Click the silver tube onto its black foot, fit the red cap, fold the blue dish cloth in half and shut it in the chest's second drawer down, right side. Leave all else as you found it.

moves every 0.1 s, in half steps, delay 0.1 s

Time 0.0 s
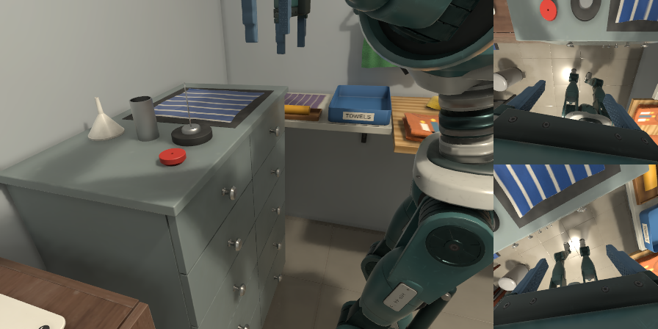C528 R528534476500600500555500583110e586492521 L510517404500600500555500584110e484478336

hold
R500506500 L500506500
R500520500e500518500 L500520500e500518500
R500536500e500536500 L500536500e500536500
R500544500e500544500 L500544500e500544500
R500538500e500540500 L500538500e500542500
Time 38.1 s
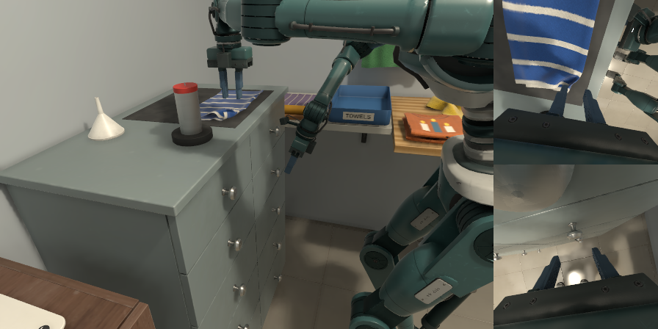C528 R529634492465593513535500594060e592539529 L487560464500600501594500465030e508507392

hold
hold
R494506504500500502500
R486512508502500504500
R478518511502500504500
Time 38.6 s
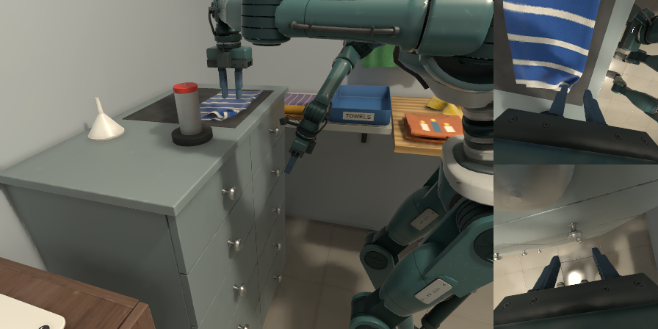C528 R528635492464592513535500594060e591540528 L487560464500600501594500465030e508507392

R474520513502500504500
R472522515502500506500
R474520513502500506500
R480516512502500504500e488506490
R484512510502500504500e490504492
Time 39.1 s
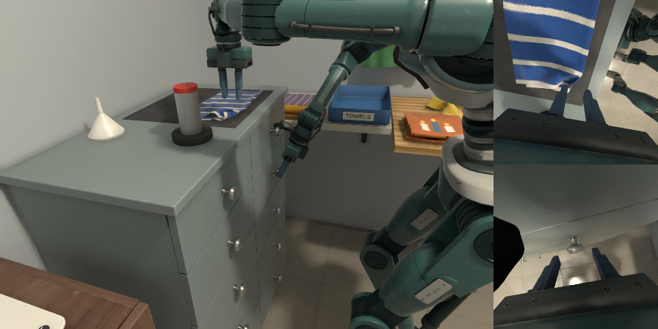C528 R521640496460591515535500594060e589543525 L487560464500600501594500465030e508507392

R490506506
hold
hold
R500500500500500500460
R500500500500500500460
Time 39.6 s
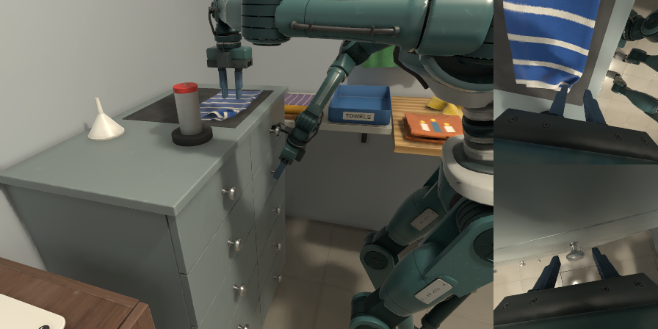C528 R520641497459590515535500594058e588544524 L487560464500600501594500465030e508507392

R500500500500500500460
R502500500500500500460
R500500500500500500460
hold
R502500500
R512500496
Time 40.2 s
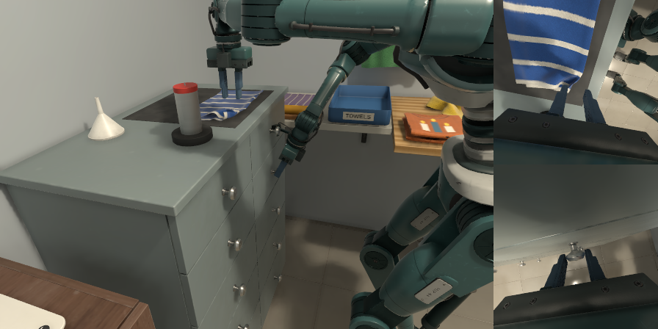C528 R520641497459590515535500594034e588544524 L487560464500600501594500465030e508507392

R526500491498500498500
R546500483498500496500
R565500476496500492500
R579500470496500488500
R585500468496500486500
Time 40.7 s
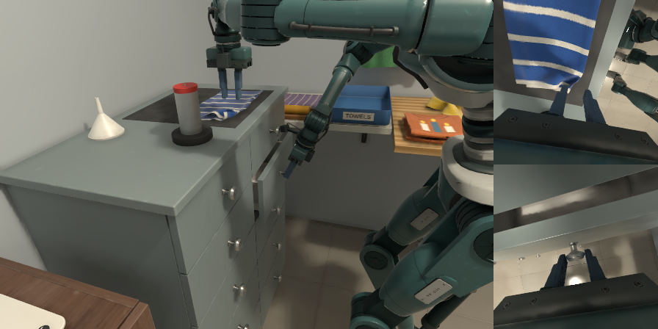C528 R531641492462591513534501594034e593544527 L487560464500600501594500465030e508507392

R587500468496500484500
R589500468496502484500
R589500468496502484500
R589500468496502484500
R587500468496502482500e514500506
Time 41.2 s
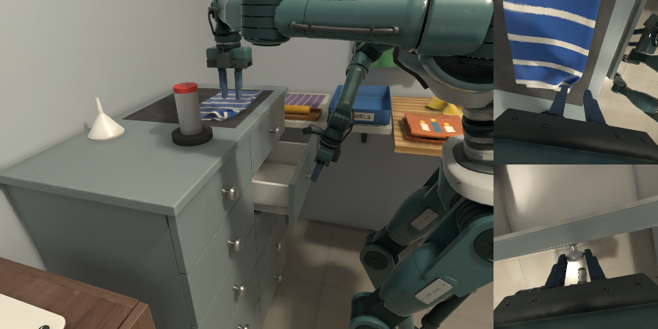C528 R554641484472596508534502594034e602544531 L487560464500600501594500465030e508507392

R587500468496502482500 Le500494502
R587502468496500482500
R587502468498500482500
R581502472498502482500
R571502476498502484500
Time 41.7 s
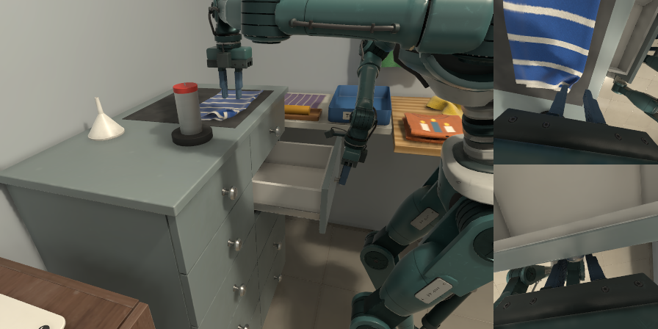C528 R576641476485599504534502594034e607545532 L487560464500600500594500465030e508507392

R552502483500502488500
R538502487
R520502494502502494500
hold
hold
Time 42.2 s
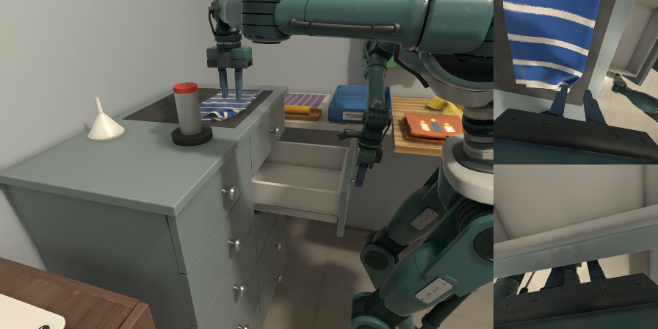C528 R584641473489599503534502594034e610546532 L487560464500600501594500465030e508507392

R502502502502502496520
hold
hold
hold
R498496500
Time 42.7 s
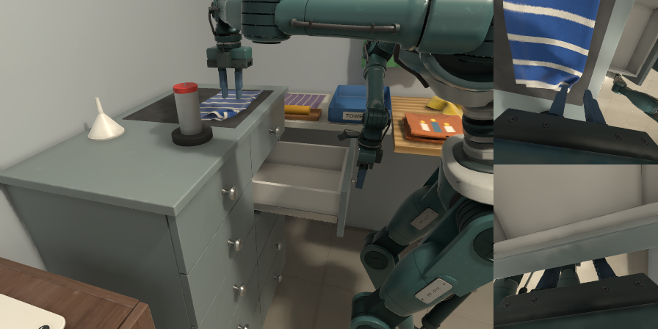C528 R584641473490599503535500594054e609546532 L487560464500600501594500465030e508507392

R500474500500500496500
R502446500498500492500
R506416504494504486500
R508400510490510480500
R504396516489516478500
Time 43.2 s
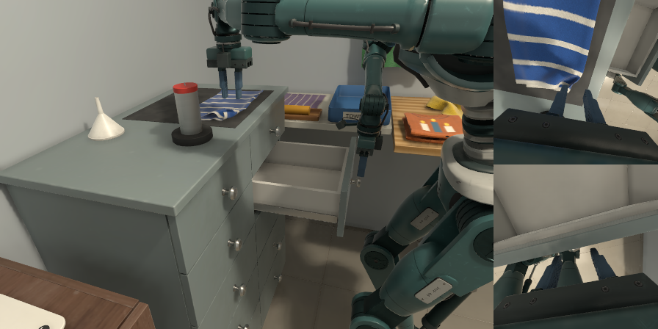C528 R585625474500600500539500592054e611537536 L487560464500600501594500465030e508507392

R496400520491520478500
R469408527496528488500
R445416533502534500500e506446512
R433422538506536504500e500454508
R429424538506536506500e498460504
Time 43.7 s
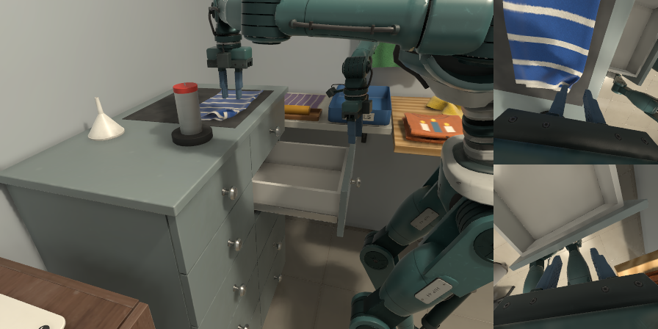C528 R575601481506600496561499579054e615522541 L487560464500600501594500465030e508507392

R427424538506538506500
R429428538506536506500
R443440531506528504500
R459456521504520504500
R478478511502512502500
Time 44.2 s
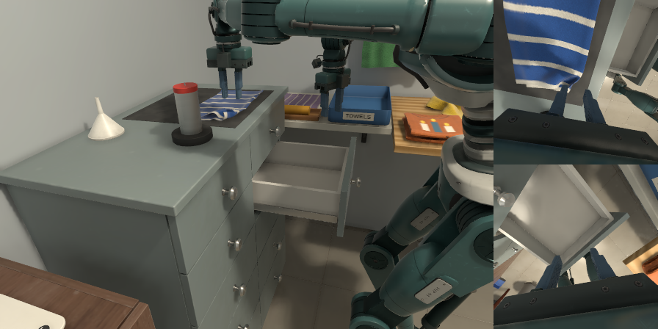C528 R559584490501600499581500558054e613514541 L487560464500600501594500465030e508507392

hold
hold
R500500500
R498496502500500500480 L500500500498500500504
R486482512
R471464525
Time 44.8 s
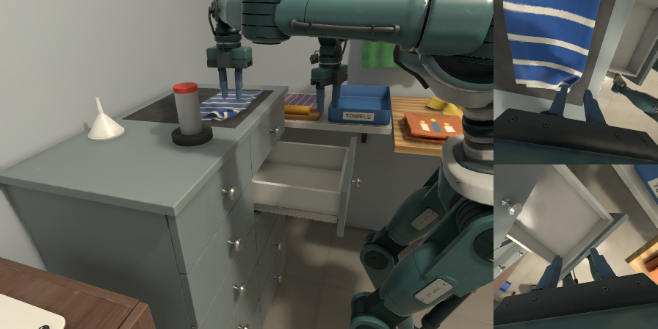C528 R558582491501600500582500557045e613513541 L487560464500600500594500465034e508507392

R457446535
R447434543
R439432547
R437438547
R441454539502508500500
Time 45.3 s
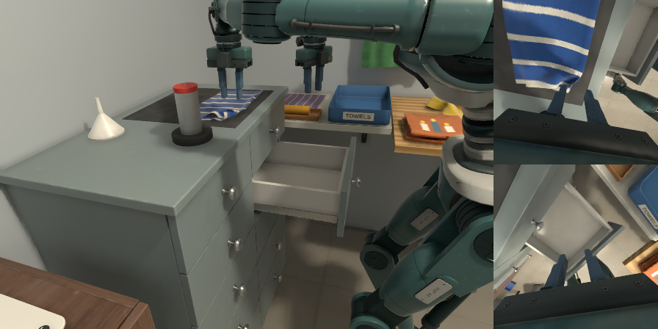C528 R545566501501600499583500556034e608508540 L487560464500600500594500465034e508507393

R445470531502520500500e470482491
R453484525500528502500e470484489
R457490521500534500500e474492491
R460494519500536500500
R458498517502536500500
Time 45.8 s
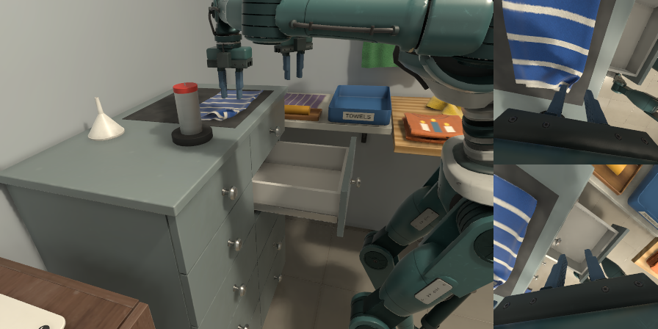C528 R531560509501600499593500537034e600505537 L487560464500600500594500465034e508507393

R458502517502536500500
R456504517500536500500
R458504517500536502500
R456502517500536502500
R456502515500536500500
